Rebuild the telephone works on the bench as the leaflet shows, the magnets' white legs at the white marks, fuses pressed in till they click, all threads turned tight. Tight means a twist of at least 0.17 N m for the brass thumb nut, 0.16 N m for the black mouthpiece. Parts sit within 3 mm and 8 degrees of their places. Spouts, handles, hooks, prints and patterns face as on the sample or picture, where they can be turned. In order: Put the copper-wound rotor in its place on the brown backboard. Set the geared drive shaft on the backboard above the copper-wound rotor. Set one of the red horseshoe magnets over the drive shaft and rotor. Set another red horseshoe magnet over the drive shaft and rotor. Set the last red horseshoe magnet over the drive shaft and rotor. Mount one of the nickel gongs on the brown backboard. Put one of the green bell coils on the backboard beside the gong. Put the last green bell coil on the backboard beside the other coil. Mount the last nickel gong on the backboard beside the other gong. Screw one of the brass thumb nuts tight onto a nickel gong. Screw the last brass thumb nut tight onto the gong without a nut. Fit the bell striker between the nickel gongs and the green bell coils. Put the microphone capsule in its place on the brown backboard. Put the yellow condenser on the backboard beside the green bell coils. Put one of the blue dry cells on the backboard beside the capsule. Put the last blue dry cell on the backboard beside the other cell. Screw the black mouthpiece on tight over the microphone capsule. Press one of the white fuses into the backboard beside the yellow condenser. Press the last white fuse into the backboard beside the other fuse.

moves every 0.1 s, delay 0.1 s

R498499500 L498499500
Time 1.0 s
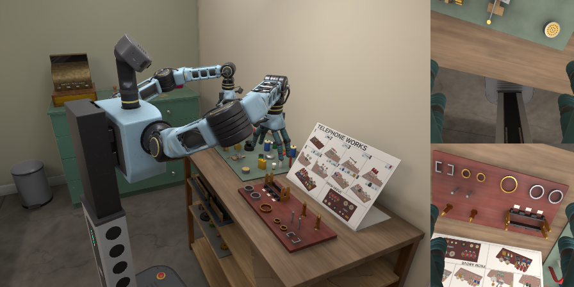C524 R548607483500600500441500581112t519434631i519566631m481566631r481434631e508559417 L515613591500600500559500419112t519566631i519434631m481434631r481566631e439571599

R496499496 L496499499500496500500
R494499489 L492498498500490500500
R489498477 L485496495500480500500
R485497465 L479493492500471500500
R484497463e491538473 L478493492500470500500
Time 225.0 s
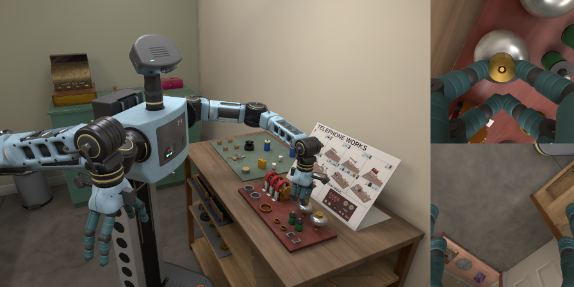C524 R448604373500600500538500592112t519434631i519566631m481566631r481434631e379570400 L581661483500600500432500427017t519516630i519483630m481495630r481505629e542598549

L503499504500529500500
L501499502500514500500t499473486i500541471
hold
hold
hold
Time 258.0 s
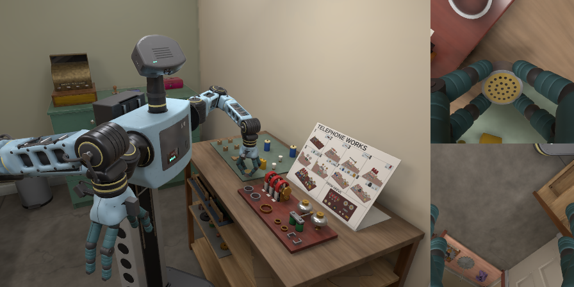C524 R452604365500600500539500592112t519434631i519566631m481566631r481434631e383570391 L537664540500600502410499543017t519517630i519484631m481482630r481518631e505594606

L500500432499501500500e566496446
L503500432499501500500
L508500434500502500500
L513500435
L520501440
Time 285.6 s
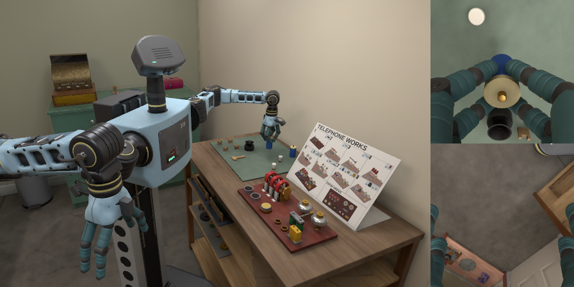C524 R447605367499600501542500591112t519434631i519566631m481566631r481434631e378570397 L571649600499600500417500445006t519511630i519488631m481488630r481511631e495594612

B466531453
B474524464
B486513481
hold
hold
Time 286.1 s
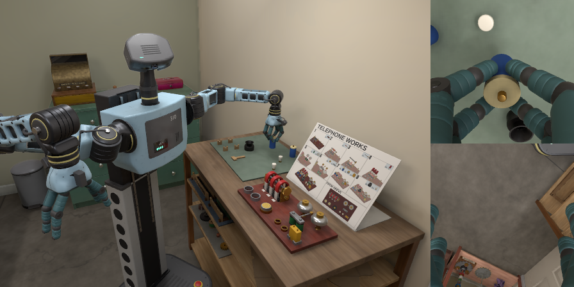C524 R420603390500600499554501584112t519434631i519566631m481566631r481434631e357570425 L576650603500600499410500457006t519511630i519488631m481488630r481511631e503594622

hold
hold
hold
hold
hold
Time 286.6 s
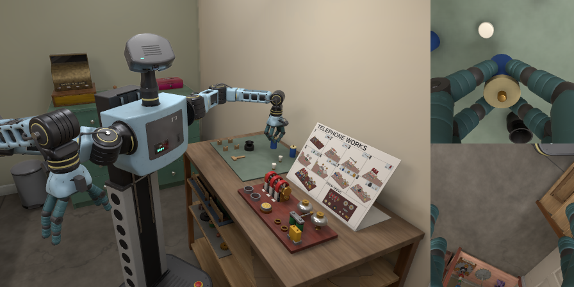C524 R421604387500600500554500584112t519434631i519566631m481566631r481434631e358570424 L576649601500600500410500456006t519511630i519488631m481488630r481511631e503594621

hold
hold
hold
hold
L496494496
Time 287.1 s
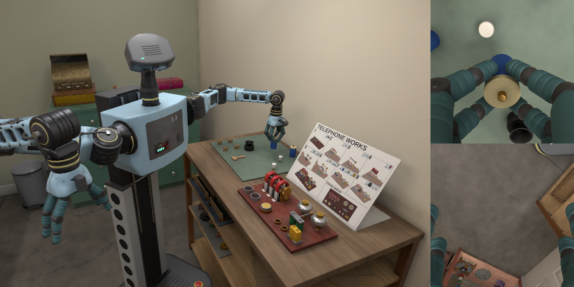C524 R421604387500600500554500584112t519434631i519566631m481566631r481434631e358570424 L576649601500600500410500457006t519511630i519488631m481488630r481511631e503594621

L491490488
L481492473
L472498460500501500500
L465503450
L462505445t499494497i501512495m501511495r501487494e498502500
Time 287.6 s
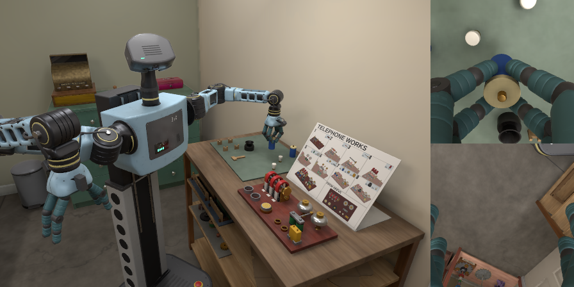C524 R421604387500600500554500584112t519434631i519566631m481566631r481434631e358570424 L571647593500600500410500457006t519511630i519488631m481488630r481511631e501594622

L461506443499501501500i501512495m501511495r501487494e502502499
L463506441i501512495m501511495r501487494e509502496
L465506440499502501500t499495498i501512495m501511495r501488495
L468506439i501512495m501511495r501488495
L471506437i501512495m501511495r501488495
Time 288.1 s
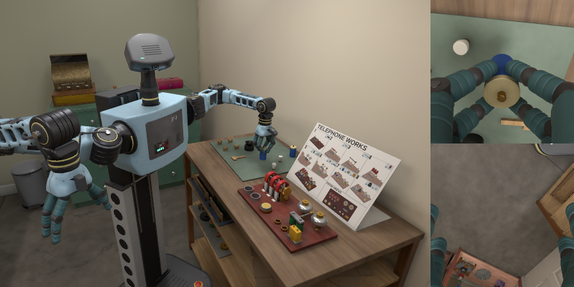C524 R421604387500600500554500584112t519434631i519566631m481566631r481434631e358570424 L556650567500600500409500458006t519511630i519488631m481488630r481511631e503595621

L474506436499501501500i501512495m501511495r501488495
L478506435i501512495m501511495r501488495
L481506434499501500500i501512495m501511495r501488495
L483506433499501500500i501512495m501511495r501488495
L484506433499502500500i501512495m501511495r501487495
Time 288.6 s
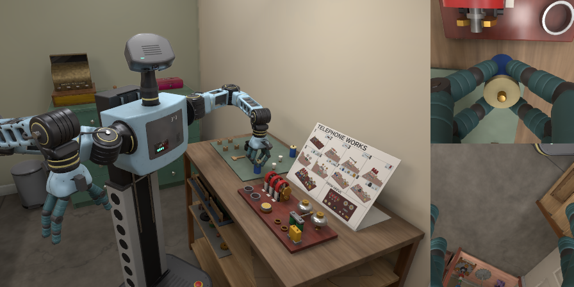C524 R421604387500600500554500584112t519434631i519566631m481566631r481434631e358570424 L546653539499600501408500460006t519511630i519488630m481488630r481511631e521592610

Re500500500 L485507435i501512495m501511495r501487495e540496443
L487509441i501512495m501511495r501487495
L490512455i501512495m501511495r501487494
L493514472i501512495m501511495r501487494
L496510487i501512495m501511495r501487494
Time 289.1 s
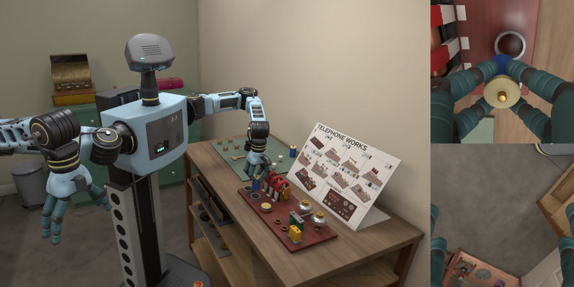C524 R421604387500600500554500584112t519434631i519566631m481566631r481434631e358570424 L542657512499600501408500461006t519511630i519488630m481488630r481511631e539592587

L499505496i501512495m501511495r501487494
Li501512495m501511495r501487494
L500500500499501500500i501512495m501511495r501488494
Li501512495m501511495r501488495
Li501512495m501511495r501488495
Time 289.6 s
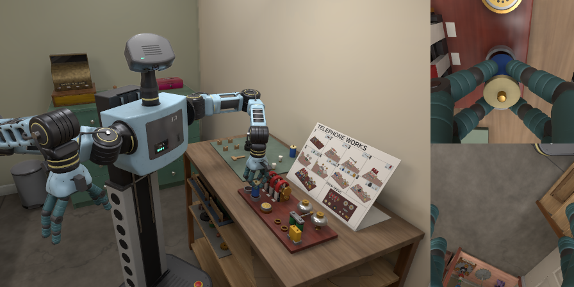C524 R421604387500600500554500584112t519434631i519566631m481566631r481434631e358570424 L541660508499600500408499462006t519511630i519488630m481488630r481511631e540593584

Li501512495m501511495r501487495
L500501502i501512495m501511495r501487495
L500503501i501512495m501511495r501487495
L500507501i501512495m501511495r501487494
L500510501i501512495m501511495r501487494
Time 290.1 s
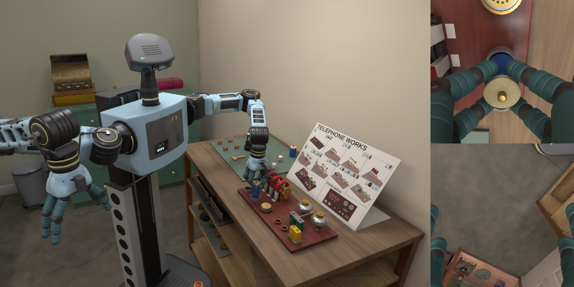C524 R421604387500600500554500584112t519434631i519566631m481566631r481434631e358570424 L541660508499600500407499462006t519511630i519488630m481488630r481511631e540593584

L500512501i501512495m501511495r501487494
L500512501i501512495m501511495r501487494
L500508501500500499500i501512495m501511495r501487494
L499503501i501512495m501511495r501487494
Li501512495m501511495r501488494
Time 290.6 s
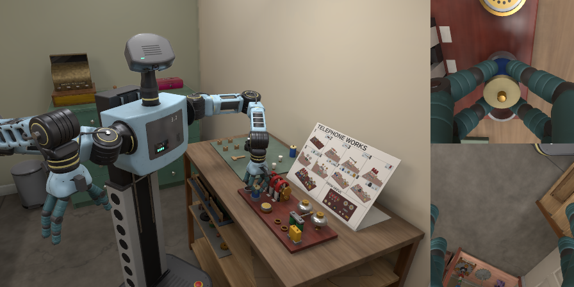C524 R421604387500600500554500584112t519434631i519566631m481566631r481434631e358570424 L541665508500600500407500462006t519511630i519488630m481488630r481511631e540595583

Li501512495m501511495r501488495
Li501512495m501511495r501488495
Li501512495m501511495r501488495
Li501512495m501511495r501487495
Lt500497499i501506498m501506498r501494498
Lt500499500i500499500m500499500r500500499
Lt500502500i500498500m500498500r500502500
Lt500504500i500496500m500496500r500504500
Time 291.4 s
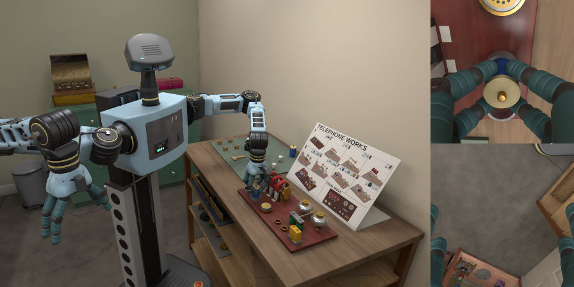C524 R421604387500600500554500584112t519434631i519566631m481566631r481434631e358570424 L541665508500600500407500462007t519511630i519488631m481487630r481512631e540595583

Lt500510500i500491500m500491500r500510500
Lt499512500i500490500m500489500r500511500
Lt499509500
Lt500503500i500496500m500497500r500504500
Li500499500
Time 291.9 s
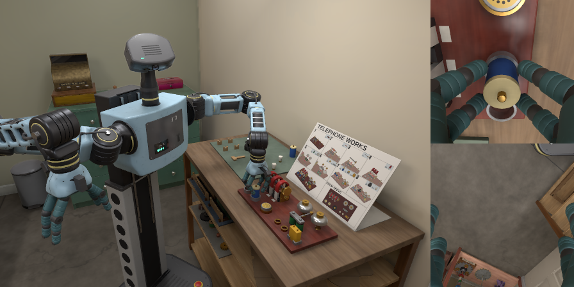C524 R421604387500600500554500584112t519434631i519566631m481566631r481434631e358570424 L541665508500600500407500462029t519523630i519478631m481477630r481522631e540595583

Lt500499501m500502501r500499501
Li500501500r500499500
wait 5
L500500502
hold
hold
hold
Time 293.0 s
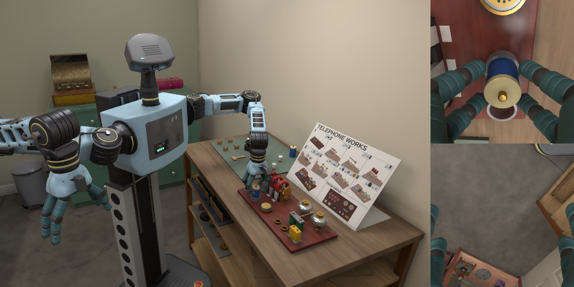C524 R421604387500600500554500584112t519434631i519566631m481566631r481434631e358570424 L541665508500600500407500462029t518523631i519478631m481478631r481522631e540595583

L500491502
L501481503
L504467508
L509460515500499500500t500502500i500498500m500498500r500502500
L517464528500498500500
L525474540500497500500
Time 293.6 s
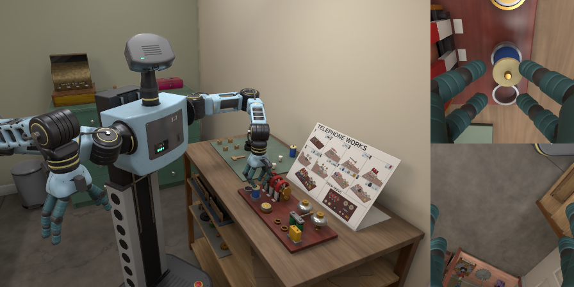C524 R421604387500600500554500584112t519434631i519566631m481566631r481434631e358570424 L543656510500600500408500462029t518523631i519478631m481477631r481523631e539592587

L532487549500497500500
L536495553501496500500
L537501555501496500500
L537503556501496500500
L536504556501496500500
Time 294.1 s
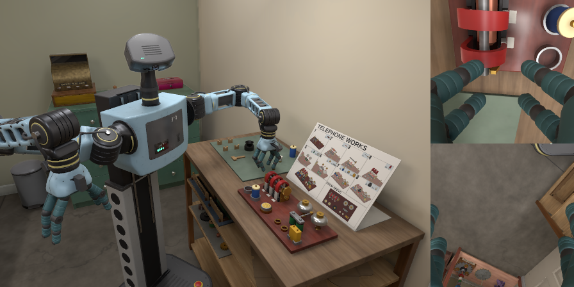C524 R421604387500600500554500584112t519434631i519566631m481566631r481434631e358570424 L556649531500600499410500457033t518524631i519476631m481476631r481524631e529591603

L536504556501496500500
L537504556501496499500
L537504556501497499500
L537504556501497499500
L537503556501496499500
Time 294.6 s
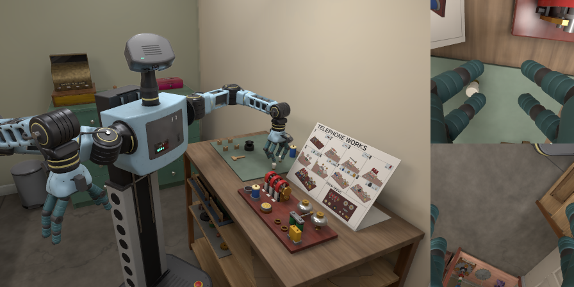C524 R421604387500600500554500584112t519434631i519566631m481566631r481434631e358570424 L571651556500600499412499452033t518524631i519476631m481476631r481524631e519592612

L537503556501496499500
L537503555501496499500
L537504555501496499500
L537504555501496499500
L537504555501497499500
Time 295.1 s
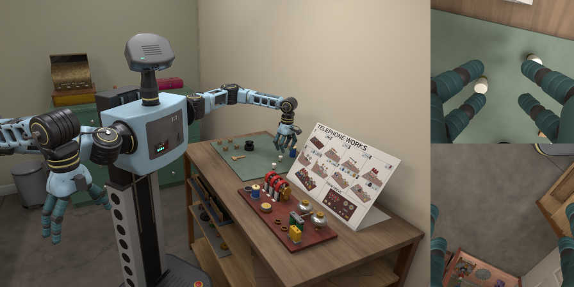C524 R421604387500600500554500584112t519434631i519566631m481566631r481434631e358570424 L587652581499600500415499447033t518524631i519476631m481476631r481524631e518592613

L537504555501497499500
Re500501500 L535506552501497499500e522499479
L532507547501497499500
L524509536501497498500
L515511523
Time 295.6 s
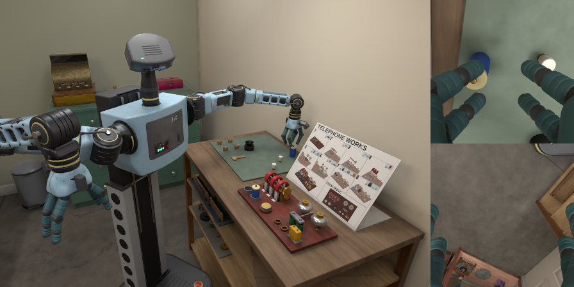C524 R421604387500600500554500584112t519434631i519566631m481566631r481434631e358570424 L602655605499600499418499443033t518524631i519476631m481476631r481524631e526593605

L507509511
hold
hold
L500500500501500500500
hold
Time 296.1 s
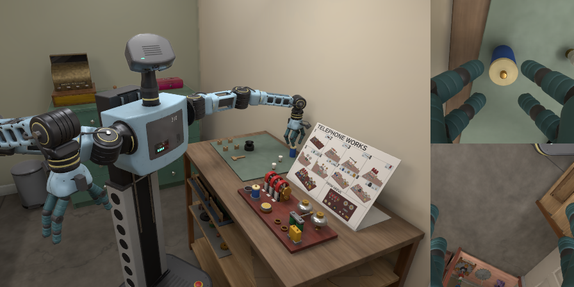C524 R421604387500600500554500584112t519434631i519566631m481566631r481434631e358570424 L606658611500600500419500442033t518524631i519476631m481476631r481524631e530594601

hold
L499499500
hold
hold
hold
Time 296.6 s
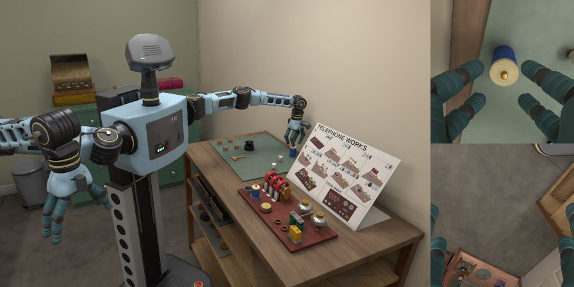C524 R421604387500600500554500584112t519434631i519566631m481566631r481434631e358570424 L606658611500600500419500442033t518524631i519476631m481476631r481524631e531594600

L498499499
hold
hold
hold
L499501501
L499504500
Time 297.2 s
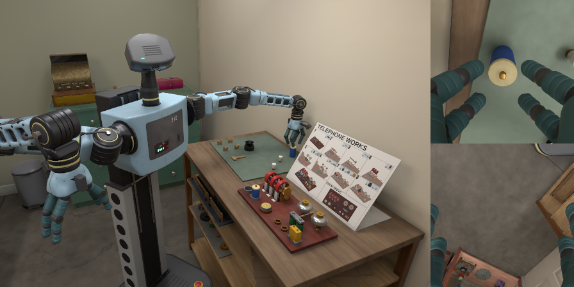C524 R421604387500600500554500584112t519434631i519566631m481566631r481434631e358570424 L606658610500600500419500442033t518524631i519476631m481476631r481524631e530593601

L499510500
L499516500
L499519500
L499519500
L498513500
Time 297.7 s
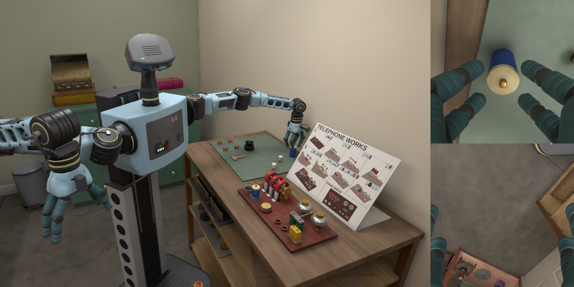C524 R421604387500600500554500584112t519434631i519566631m481566631r481434631e358570424 L606663610500600500419500442033t518524631i519476631m481476631r481524631e531595599

hold
hold
Lt500494500i500505500m500506500r500496500
hold
Lt500494500r500496500
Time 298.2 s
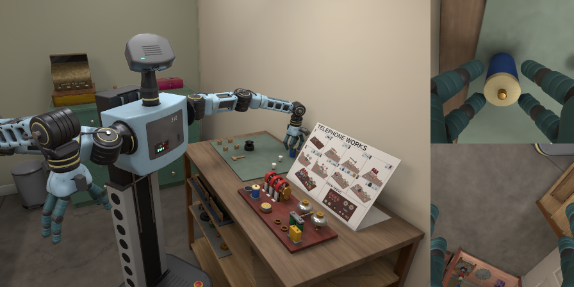C524 R421604387500600500554500584112t519434631i519566631m481566631r481434631e358570424 L606667610500600500419500442031t518524631i519476631m481476631r481524631e531596599

Lt500494500i500504500m500506500r500496500
Lt500494500i500504500m500505500r500496500
Lt500494500i500504500m500506500r500496500
Lt500494499i500504500m500506499r500496500
Lt500499499i500505500m500501499r500496500
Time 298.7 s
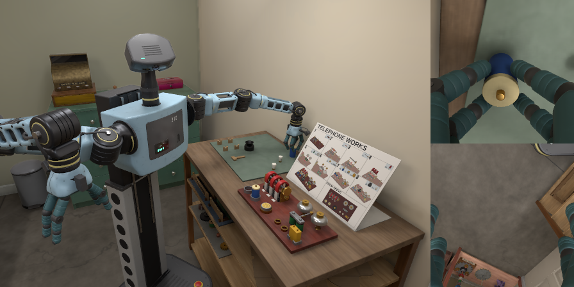C524 R421604387500600500554500584112t519434631i519566631m481566631r481434631e358570424 L606667610500600500419500442016t518514632i519483631m481485631r481518631e531596599

Li500499500r500496500
Li500499500m500499500r500496500
Lr500496500
Lr500496500
Lt500501500r500498500
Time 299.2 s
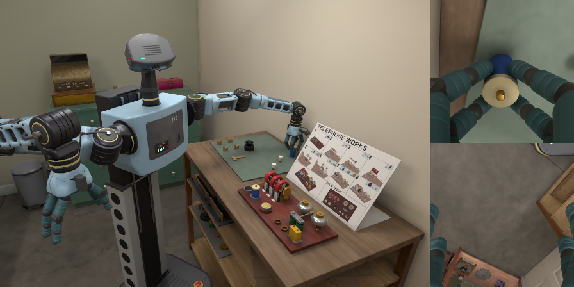C524 R421604387500600500554500584112t519434631i519566631m481566631r481434631e358570424 L606667610500600500419500442014t519514631i519483631m481485631r481513631e531596599

Lt500498499i500505498m500506498r500496498
Lt500494498i500511496m500511496r500492496
Lt500492497i500514495m500514494r500488494
Lm500512495
Li500511496
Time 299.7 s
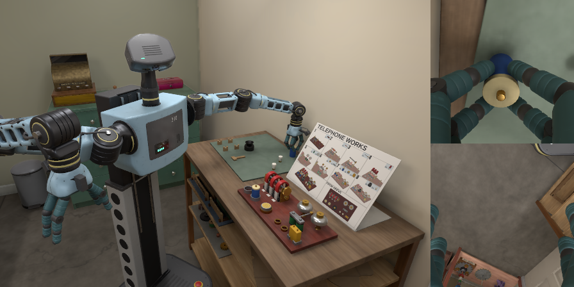C524 R422604387500600500554500584112t519434631i519566631m481566631r481434631e358570424 L606667610500600500419500442010t519512630i519486630m481487630r481510630e531596599

Lm500510496
Lt500495498i500508497m500508497r500491496
Lt500496499i500506498m500506498r500493498
hold
L499497500
L499490501r500493497
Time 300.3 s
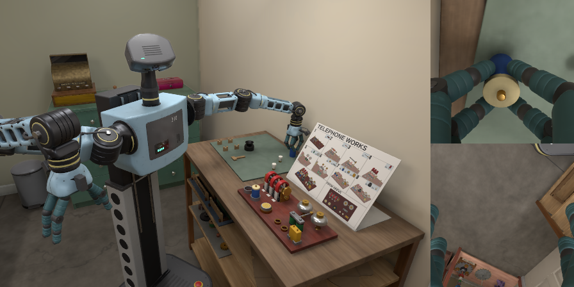C524 R421604387500600500554500584112t519434631i519566631m481566631r481434631e358570424 L606667610500600500419500442010t519512630i519486630m481487630r481510630e531596599

L498480500
L491470492
L483464482
L472470469i500508497m500508497r500492496
L463480459499501500500t499495498i500510497m500509497r500490496
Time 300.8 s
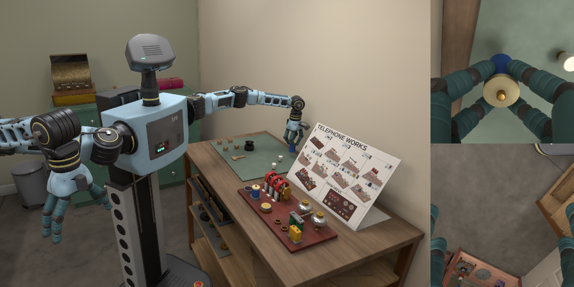C524 R422604387499600500554500584112t519434631i519566631m481566631r481434631e358570424 L603657607500600501419501442010t519512630i519486630m481487630r481510630e527593604

L458491452t499494497i500511496m500510496r500489495
L456497450
L455500449499501501500
L455501448
L454501448499501501500
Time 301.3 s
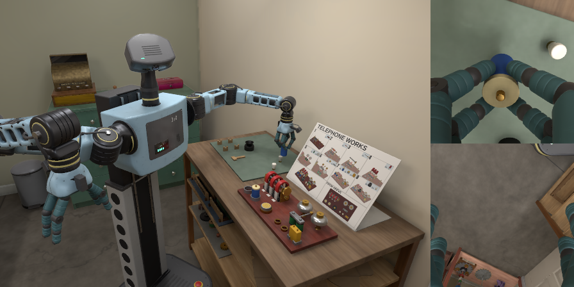C524 R421604387499600500554500584112t519434631i519566631m481566631r481434631e358570424 L585654585501600501418501443009t519511630i519486631m481488630r481510630e515593615

L454501449499501501500
L454501449499501501500
L455501449499501501500
L455502448499501501500
L455502448499501501500
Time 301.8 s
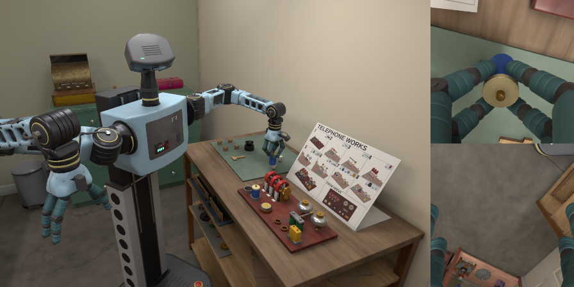C524 R421604387500600500554500584112t519434631i519566631m481566631r481434631e358570424 L567654562501600501417501444009t519511630i519486631m481488630r481510630e513593616

L455501448
L455501448499501501500
L455502448
Re500500500 L455502449499501501500e528498474
L457503451499501501500
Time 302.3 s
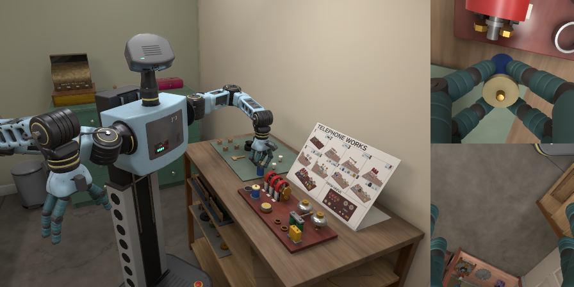C524 R421604387500600500554500584112t519434631i519566631m481566631r481434631e358570424 L548655539501600500416501445009t519511630i519486631m481488630r481510630e520593611

L461505456499501501500
L470509467499501501500
L479512479
L489510490
hold
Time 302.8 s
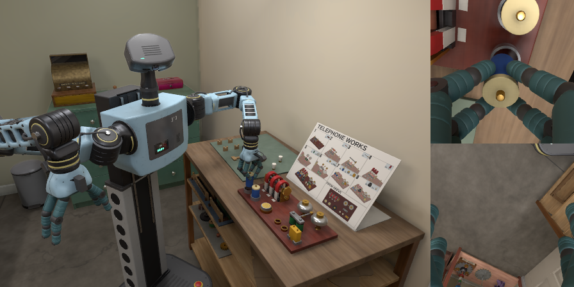C524 R421604387500600500554500584112t519434631i519566631m481566631r481434631e358570424 L536658522501600500416500446009t519511630i519486631m481488630r481510630e532593599

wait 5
L500499501
L500500501
hold
L500500501
Li500511495r500490496
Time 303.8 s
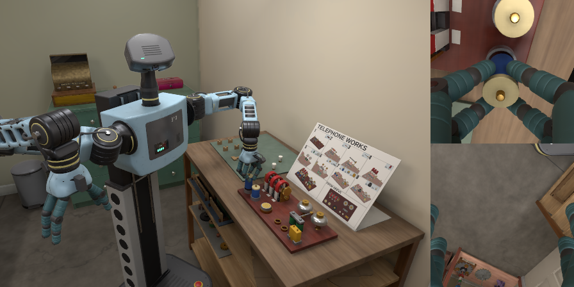C524 R421604387500600500554500584112t519434631i519566631m481566631r481434631e358570424 L535659522500600499416500446009t519511630i519486631m481488630r481510630e532593598

hold
hold
L499501501501500499500
L499503500502500498500
L499507500
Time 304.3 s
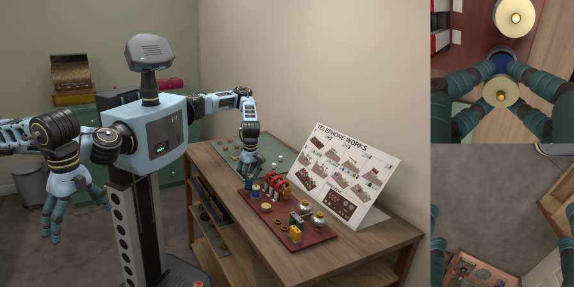C524 R421604387500600500554500584112t519434631i519566631m481566631r481434631e358570424 L535660522501600500416501446009t519511630i519487630m481488630r481510630e532593598

L500510501
L499512501
L499512501
L499508501
hold
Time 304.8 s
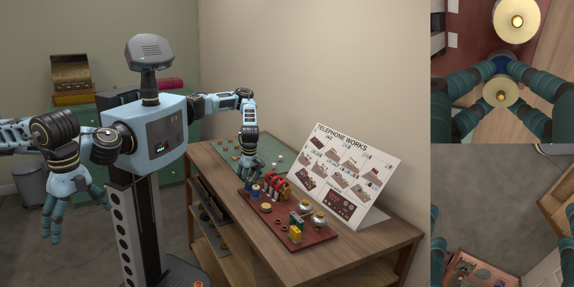C524 R421604387500600500554500584112t519434631i519566631m481566631r481434631e358570424 L535664522502600501416502446009t519511630i519487630m481488630r481510630e533594596

hold
hold
Lt500497499i500506498m500505498r500495498
Lt500499500i500500501m500501500r500499500
Lt500502500i500498500m500498500r500502500
Lt500504500i500496500m500496500r500504500
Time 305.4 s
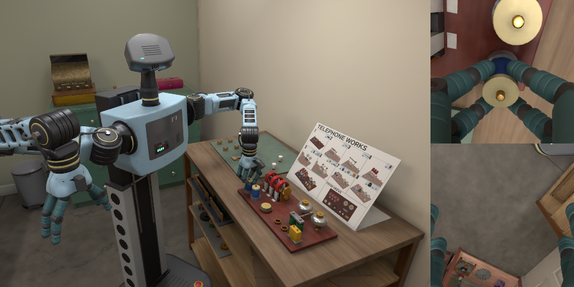C524 R421604387500600500554500584112t519434631i519566631m481566631r481434631e358570424 L535665522502600501416502446011t519512630i519485631m481487631r481510630e533595596

Lt500509500i500492499m500492500r500511500
Lt500511501i500491500m500491500r500513500
Lt500508501i500492500
Lt500503501i500498501r500504501
Lm500499500
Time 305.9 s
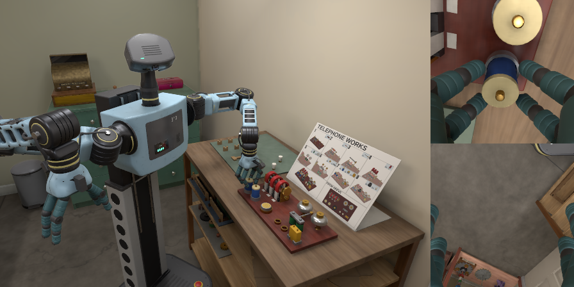C524 R421604387500600500554500584112t519434631i519566631m481566631r481434631e358570424 L535665522502600501416502446031t519523631i519476631m481478631r481523630e533595596

hold
Li500501500
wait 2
L499491501
L500481503
L501470513500498500500
L503466526500496500500t500506500i500494500m500494500r500506500
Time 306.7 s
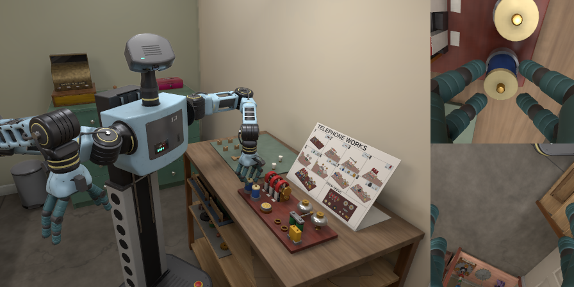C524 R421604387500600500554500584112t519434631i519566631m481566631r481434631e358570424 L535661522502600501416502446029t519522631i519477631m481477631r481523631e533594597

L506474543500494500500t500516500i500485500m500485500r500516500
L508485556500492500500
L509497564500491501500
L509502567500490501500m500495500e436507544
L509505568500490501500e435508536
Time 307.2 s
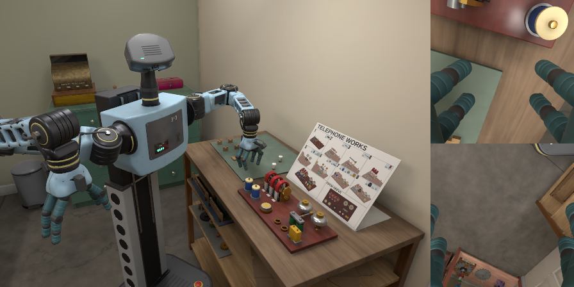C524 R421604387500600500554500584112t519434631i519566631m481566631r481434631e358570424 L538653543502600500422501438058t519538631i519464631m481464631r481537631e517593614

L509505567501490500500e436509529
L509506567501490500500i500499500
L510506567501490500500
L510506568501490500500
L510505568501490500500e456502506
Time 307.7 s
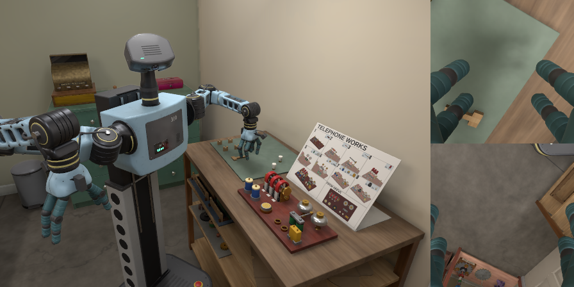C524 R421604387500600500554500584112t519434631i519566631m481566631r481434631e358570424 L541655572501600500432500426060t519538631i519462631m481462631r481538631e489596626

L510505569501490500500e463503503
L510506568500490501500e472503501
L510506568501490501500e480501500
L510506568501490500500e484499500
L510505568501490500500e490499500
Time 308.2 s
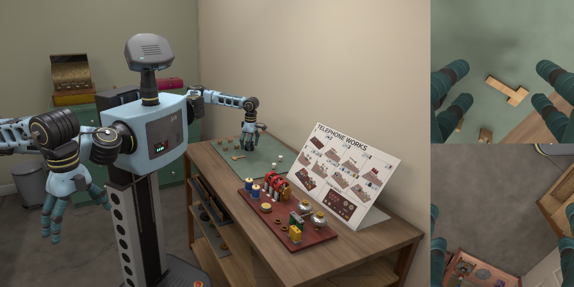C524 R421604387500600500554500584112t519434631i519566631m481566631r481434631e358570424 L545657602500600499444499417060t519538631i519462631m481462631r481538631e473597626

L509506567501490500500e495500500
L509507564501491500500e502501500
L508509559501491500500e506502500
L507512544501493500500
L504513529
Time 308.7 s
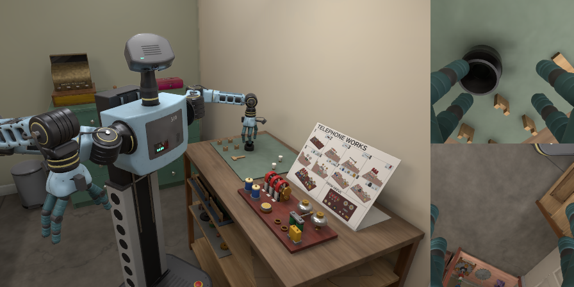C524 R421604387500600500554500584112t519434631i519566631m481566631r481434631e358570424 L548660630500600498456498410060t519538631i519462631m481462631r481538631e472597626

L502511514
hold
hold
hold
L500501500
L500504499501499500500
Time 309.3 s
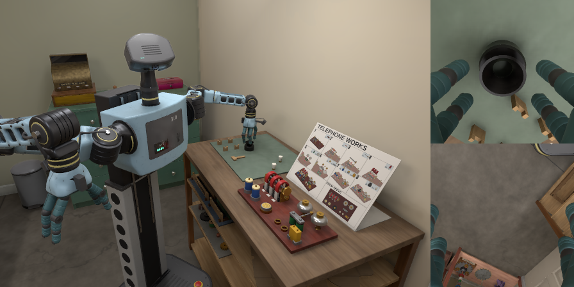C524 R421604387500600500554500584112t519434631i519566631m481566631r481434631e358570424 L548664635500600499458499409060t519538631i519462631m481462631r481538631e474597626

L500509499
L500514499
L500519500
L500522500e502507499
L500521500
